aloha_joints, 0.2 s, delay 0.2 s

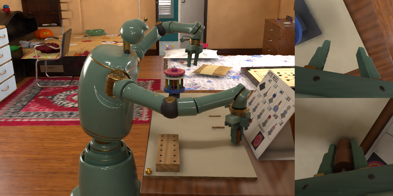R joints 97 40 -64 57 116 -125 -71, 667 -383 38, 0 0 -100, 78 62 0, 28. L joints 150 45 -116 99 164 -118 46, 505 249 206, -11 -1 -99, 65 75 -8, 52. Torso joints 163. Base. Camera 389 -1715 730, -7 93 -35, 100 7 -3
[2.615, 0.791, -2.017, 1.724, 2.856, -2.063, 0.811, 0.47, 1.687, 0.698, -1.122, 0.997, 2.032, -2.186, -1.235, 0.25, 0.163, 0.000, 0.000, 0.000]

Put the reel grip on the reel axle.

[2.619, 0.796, -2.020, 1.725, 2.859, -2.067, 0.814, 0.47, 1.707, 0.701, -1.126, 1.004, 2.061, -2.218, -1.210, 0.00, 0.163, 0.000, 0.000, 0.000]
